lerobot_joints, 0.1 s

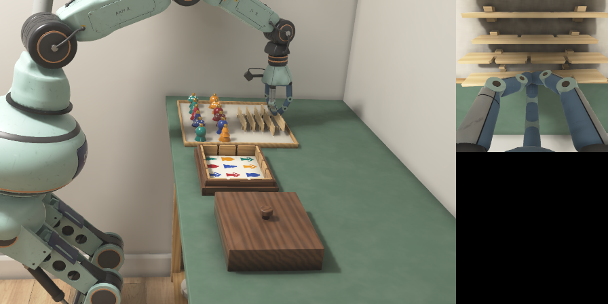R joints -19 53 57 -5 58 -38, 610 220 51, 6 0 -100, 50 87 3, 0, tips 0 -6 146, 6 2 145, -9 5 147. Torso joints 204. Base. Camera 186 -1569 660, 14 91 -38, 99 -13 7
{"j1.pos": -19.5, "j2.pos": 52.7, "j3.pos": 56.9, "j4.pos": -5.3, "j5.pos": 57.6, "j6.pos": -38.1, "grip.pos": 0, "thumb_x.pos": 0.0, "thumb_y.pos": -6.2, "thumb_z.pos": 145.6, "index_x.pos": 5.5, "index_y.pos": 2.1, "index_z.pos": 145.1, "middle_x.pos": -9.0, "middle_y.pos": 5.4, "middle_z.pos": 146.6, "t1.pos": 204.0, "forward.pos": 0.0, "left.pos": 0.0, "turn_left.pos": 0.0}

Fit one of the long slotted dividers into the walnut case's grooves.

{"j1.pos": -19.3, "j2.pos": 49.1, "j3.pos": 57.8, "j4.pos": -5.1, "j5.pos": 60.3, "j6.pos": -38.6, "grip.pos": 21, "thumb_x.pos": 0.0, "thumb_y.pos": 17.0, "thumb_z.pos": 129.1, "index_x.pos": -24.0, "index_y.pos": -14.0, "index_z.pos": 119.2, "middle_x.pos": 22.5, "middle_y.pos": -13.6, "middle_z.pos": 119.4, "t1.pos": 204.0, "forward.pos": -0.3, "left.pos": 0.0, "turn_left.pos": 0.0}
